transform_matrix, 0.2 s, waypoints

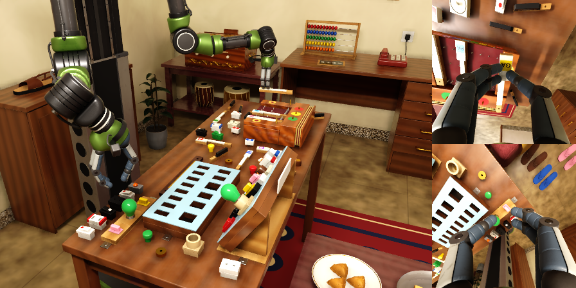R 443 -398 1019, 0 0 -100, -42 -91 0, 24, tips 0 -21 145, 12 20 147, -12 20 147. L 319 589 973, 0 1 -100, -32 95 1, 6, tips 0 12 146, 12 -11 147, -12 -11 147. Base. Camera 1099 -889 1511, -52 72 -45, 81 58 0
right matrix: 0.906 -0.424 -0.003 0.443 -0.424 -0.906 -0.002 -0.398 -0.002 0.003 -1.000 1.019; gripper: 0.024; thumb: 0.000 -0.021 0.145; index: 0.012 0.020 0.147; middle: -0.012 0.020 0.147
left matrix: -0.946 -0.325 0.002 0.319 -0.325 0.946 0.008 0.589 -0.005 0.007 -1.000 0.973; gripper: 0.006; thumb: 0.000 0.012 0.146; index: 0.012 -0.011 0.147; middle: -0.012 -0.011 0.147
base: 0.000 0.000 0.000

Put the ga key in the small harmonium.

right matrix: 0.909 -0.418 0.000 0.443 -0.418 -0.909 -0.003 -0.398 0.002 0.003 -1.000 1.020
left matrix: -0.973 -0.233 0.006 0.337 -0.233 0.973 0.001 0.538 -0.006 -0.001 -1.000 0.960; gripper: 0.000; thumb: 0.000 0.004 0.143; index: 0.012 -0.005 0.145; middle: -0.012 -0.004 0.145
